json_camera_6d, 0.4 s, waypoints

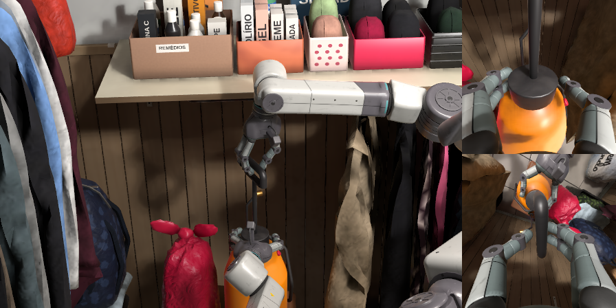R 60 27 1858, -12 82 56, -90 15 -41, 20, tips 0 -19 146, 12 18 148, -12 19 147. L 70 210 1953, 16 -25 95, 99 4 -16, 74, tips 0 41 145, 12 -50 146, -12 -51 146. Camera 1859, -4 -88 -46
{"right": {"position": [0.060, 0.027, 1.858], "rotation": [0.418, 0.556, -0.719, -0.901, 0.152, -0.406], "gripper": 0.020, "thumb": [0.000, -0.019, 0.146], "index": [0.012, 0.018, 0.148], "middle": [-0.012, 0.019, 0.147]}, "left": {"position": [0.070, 0.210, 1.953], "rotation": [0.001, -0.967, -0.253, 0.987, 0.042, -0.157], "gripper": 0.074, "thumb": [0.000, 0.041, 0.145], "index": [0.012, -0.050, 0.146], "middle": [-0.012, -0.051, 0.146]}}

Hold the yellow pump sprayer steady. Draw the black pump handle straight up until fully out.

{"right": {"position": [0.063, 0.009, 1.846], "rotation": [0.418, 0.555, -0.719, -0.901, 0.153, -0.406], "gripper": 0.076, "thumb": [0.000, -0.045, 0.146], "index": [0.012, 0.051, 0.144], "middle": [-0.012, 0.051, 0.145]}, "left": {"position": [0.067, 0.216, 1.929], "rotation": [-0.001, -0.967, -0.253, 0.986, 0.041, -0.160], "gripper": 0.126, "thumb": [0.000, 0.070, 0.146], "index": [0.012, -0.077, 0.145], "middle": [-0.012, -0.079, 0.145]}}
